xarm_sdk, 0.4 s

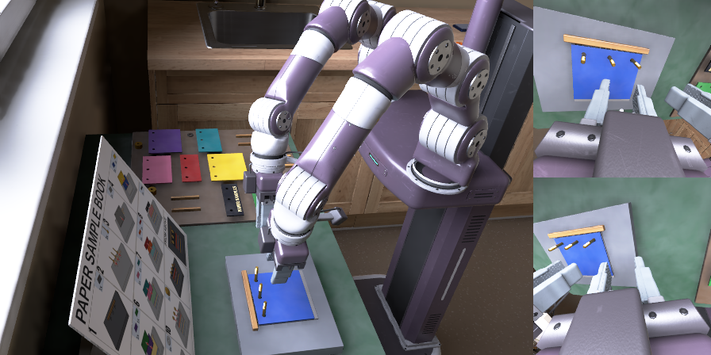R 433 229 901, 2 29 -96, -1 -96 -29, 37. L 431 336 899, 2 -26 -97, 1 -97 26, 37. Base. Camera 622 942 1555, -20 -79 -59, -98 19 8
right.set_servo_cartesian([432.7, 228.6, 901.1, -163.4, -0.8, -0.8])
right.set_gripper_position(334)
left.set_servo_cartesian([431.1, 335.7, 899.1, 165.2, -1.2, 1.1])
left.set_gripper_position(334)
base.move(0.0, 0.0, 0.0)

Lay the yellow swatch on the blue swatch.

right.set_servo_cartesian([440.7, 129.8, 889.8, -164.0, -2.2, -1.1])
left.set_servo_cartesian([440.4, 238.4, 888.9, 165.0, -2.7, 1.3])
base.move(0.2, 0.0, 0.0)
